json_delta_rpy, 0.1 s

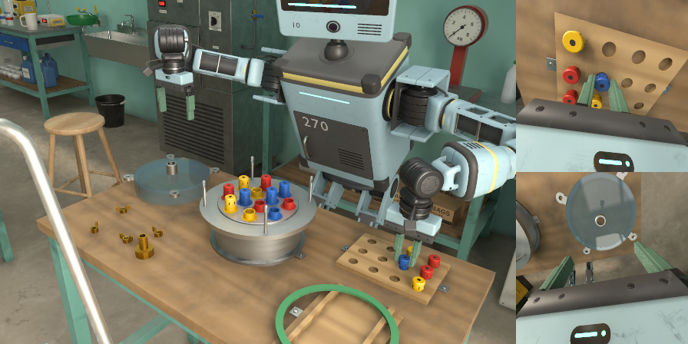R 444 -337 1095, 0 0 -100, 0 -100 0, 110. L 424 394 892, 0 -1 -100, 1 -100 1, 25. Base. Camera 1315 649 1522, -71 -55 -43, -62 79 1

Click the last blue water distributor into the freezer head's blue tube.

{"left": {"position": {"x": 3.1, "y": -6.0, "z": 17.7}, "grip": 0.14}}
